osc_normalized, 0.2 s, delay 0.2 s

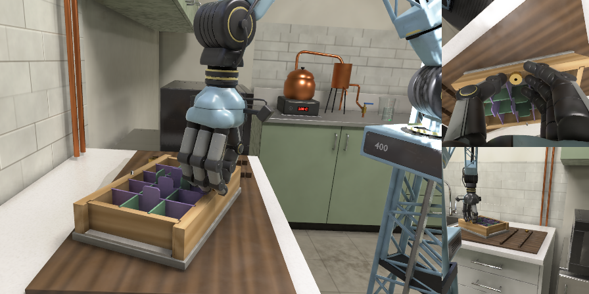R 613 -69 110, 0 0 -100, 85 52 0, 36, tips 0 -29 176, 30 24 177, 0 30 179, -30 24 177. Camera 865 461 331, -42 -87 -26, -90 42 6

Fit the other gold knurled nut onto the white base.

[0.001, -0.003, 0.034, 0.000, 0.000, 0.000, 0.51, 0.000, 0.000, 0.000, 0.000, 0.000, 0.000, 0.000, 0.000, 0.000, 0.000, 0.000, 0.000]
